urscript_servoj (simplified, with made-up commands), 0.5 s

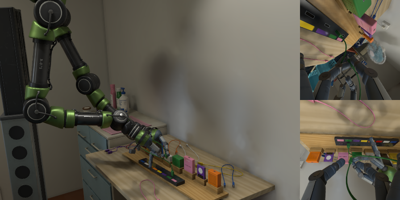R joints -7 -20 100 -45 -40 -73, 474 -199 175, 55 26 -79, -47 88 -4, 66, tips 0 -20 145, 12 103 128, -12 22 146. L joints -27 17 32 150 -47 53, 531 -150 144, 27 -81 -52, 70 -21 68, 46, tips 0 9 152, 12 -103 129, -12 -6 145. Torso joints 830. Base. Camera 161 -1550 748, 21 95 -23, 97 -23 -5
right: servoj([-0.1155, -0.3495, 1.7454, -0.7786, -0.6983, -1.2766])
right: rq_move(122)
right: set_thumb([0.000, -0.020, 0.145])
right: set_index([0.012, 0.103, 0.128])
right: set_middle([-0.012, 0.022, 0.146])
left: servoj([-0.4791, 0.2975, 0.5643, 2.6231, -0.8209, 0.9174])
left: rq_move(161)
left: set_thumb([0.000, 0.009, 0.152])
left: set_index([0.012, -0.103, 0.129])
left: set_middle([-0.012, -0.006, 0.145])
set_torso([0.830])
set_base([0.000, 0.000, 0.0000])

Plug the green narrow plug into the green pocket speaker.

right: servoj([-0.1120, -0.3261, 1.7313, -0.7041, -0.6894, -1.2698])
right: rq_move(123)
right: set_index([0.012, 0.104, 0.128])
right: set_middle([-0.012, 0.021, 0.146])
left: servoj([-0.4862, 0.2759, 0.5968, 2.6271, -0.7953, 0.9797])
left: rq_move(191)
left: set_thumb([0.000, 0.000, 0.149])
left: set_index([0.012, -0.104, 0.129])
left: set_middle([-0.012, 0.003, 0.140])
set_base([0.000, 0.000, 0.0003])
